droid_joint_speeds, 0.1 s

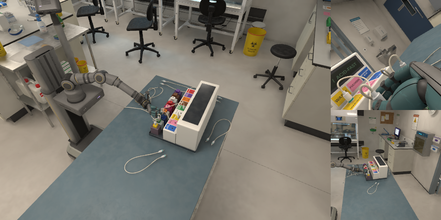R joints -29 72 -25 52 78 -38 44, 785 107 981, 96 26 -6, 26 -96 2, 8, tips 13 28 105, 20 49 106, 5 49 105. Torso joints 526. Base. Camera 1266 -689 1977, -34 60 -72, 88 48 -1

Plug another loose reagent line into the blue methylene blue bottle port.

[-0.01, 0.01, 0.00, 0.01, -0.01, -0.01, 0.02, 1.00, 0.000, 0.000, 0.000, 0.000, 0.000, 0.000, 0.000, 0.000, 0.000, 0.000, 0.000, 0.000, 0.00]
